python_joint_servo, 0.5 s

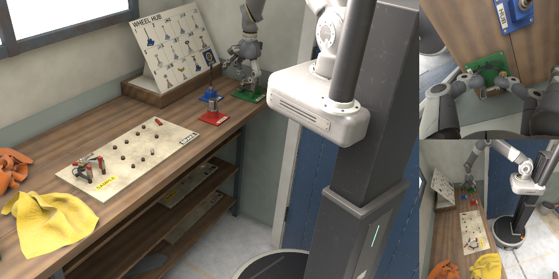R joints 15 57 -9 86 1 43 -34, 635 -221 86, 1 0 -100, 99 -12 1, 19, tips 0 -22 158, 30 124 157, 0 20 160, -30 125 157. Torso joints 912. Base. Camera -490 849 768, 66 -52 -54, -61 -80 2
arm.servo_j([0.265, 1.003, -0.149, 1.503, 0.024, 0.746, -0.592])
arm.gripper.move(0.019)
arm.move_thumb(0.000, -0.022, 0.158)
arm.move_index(0.030, 0.124, 0.157)
arm.move_middle(0.000, 0.020, 0.160)
arm.move_ring(-0.030, 0.125, 0.157)
torso.move(0.912)
base.move(0.000, 0.000, 0.000)

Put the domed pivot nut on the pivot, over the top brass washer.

arm.servo_j([0.161, 0.758, -0.128, 1.933, 0.063, 0.536, -0.523])
arm.move_middle(0.000, 0.020, 0.159)
